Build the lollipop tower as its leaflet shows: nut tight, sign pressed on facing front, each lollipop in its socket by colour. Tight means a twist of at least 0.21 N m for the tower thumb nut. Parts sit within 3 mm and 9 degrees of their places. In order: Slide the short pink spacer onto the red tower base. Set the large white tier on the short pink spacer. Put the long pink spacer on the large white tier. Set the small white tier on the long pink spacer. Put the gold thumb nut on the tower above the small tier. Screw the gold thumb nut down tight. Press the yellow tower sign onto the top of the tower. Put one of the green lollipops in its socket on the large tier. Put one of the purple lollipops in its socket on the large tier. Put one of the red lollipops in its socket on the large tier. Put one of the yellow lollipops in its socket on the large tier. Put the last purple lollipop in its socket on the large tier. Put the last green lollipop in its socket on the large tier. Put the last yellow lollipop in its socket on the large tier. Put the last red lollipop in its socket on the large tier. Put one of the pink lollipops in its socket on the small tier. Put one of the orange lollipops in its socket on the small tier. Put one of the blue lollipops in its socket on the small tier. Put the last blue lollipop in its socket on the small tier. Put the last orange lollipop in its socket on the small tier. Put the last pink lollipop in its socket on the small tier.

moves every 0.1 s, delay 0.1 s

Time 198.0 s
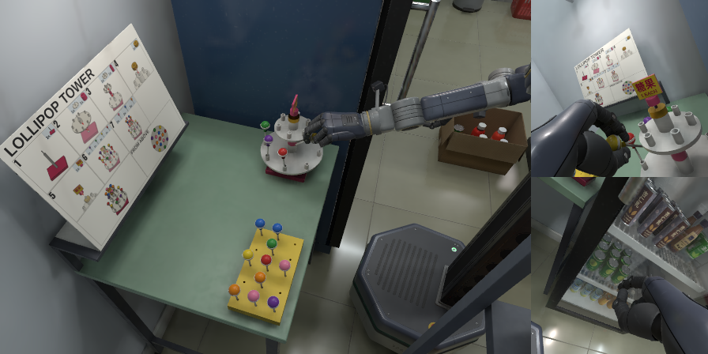C551 R636715468500600500413500549000t533578595i529610622m506540564r490537559l478538555e724626434 L530675419442581513581556516007t515464624i523442625m506442624r490458560l479459554e655627413

Lt500502500i501498500r500501502l500501502
Lt500503501m500498501r500501505l500501505
Lt500503501r500501505
Li500499500r500501503l501501503
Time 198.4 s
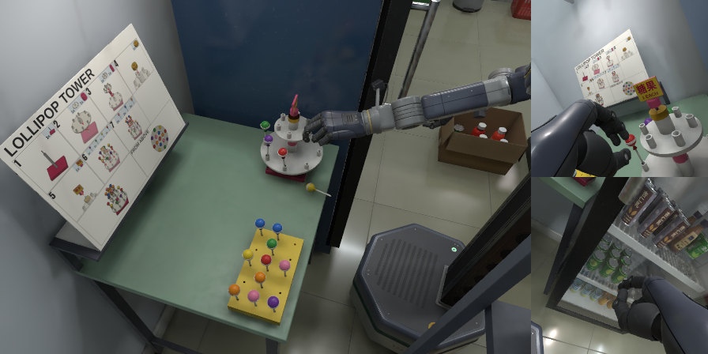C551 R636715468500600500413500549000t533578595i529610622m506540564r490537559l478538555e724626434 L530675419442580513581556516012t515466624i524440625m506440625r490460565l479461559e655627413

Lr500500502
Lr500500501
hold
hold
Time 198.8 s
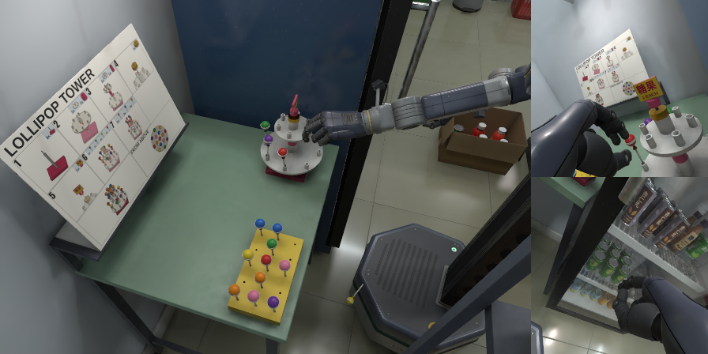C551 R636715468500600500413500549000t533578595i529610622m506540564r490537559l478538555e724626434 L530675419442580513581556516013t515467625i524439625m506439625r490460566l479461560e655627413

hold
hold
hold
hold
